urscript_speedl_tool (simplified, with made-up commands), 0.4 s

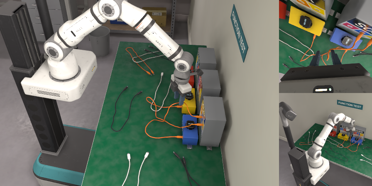R 183 947 978, -1 100 2, 39 2 -92, 36. Base. Camera 1090, 0 68 73, 100 0 0

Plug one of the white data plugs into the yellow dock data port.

speedl(in_tool([-0.007, 0.061, -0.053, -0.04, -0.01, 0.36]), a=5)
rq_move(171)
set_base([0.000, 0.000, 0.000])
